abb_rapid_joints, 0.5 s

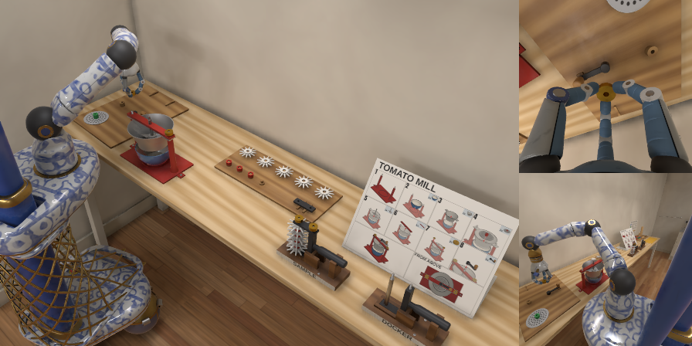R joints -136 -57 -104 97 -59 75 30, 545 22 926, 1 -1 -100, 97 25 1, 23, tips 0 -19 145, 18 10 146, -16 10 145. Torso joints 510. Base. Camera -927 -1212 1987, 71 32 -63, 40 -91 0
MoveAbsJ [-136.0,-57.5,-103.8,96.5,-58.8,74.7,29.9], vmax, fine, tool0;
g_MoveTo 22.7;
Set_thumb [0.0,-19.1,145.5];
Set_index [17.5,9.8,145.6];
Set_middle [-16.3,9.6,145.3];
Set_torso [509.6];
Set_base [0.0,0.0,0.0];

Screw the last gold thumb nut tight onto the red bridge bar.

MoveAbsJ [-115.3,-53.8,-87.7,109.3,-55.3,80.8,7.0], vmax, fine, tool0;
g_MoveTo 7.9;
Set_thumb [0.0,-6.9,140.1];
Set_index [0.6,0.1,136.6];
Set_middle [0.5,1.9,137.0];
Set_base [-0.1,0.1,0.0];
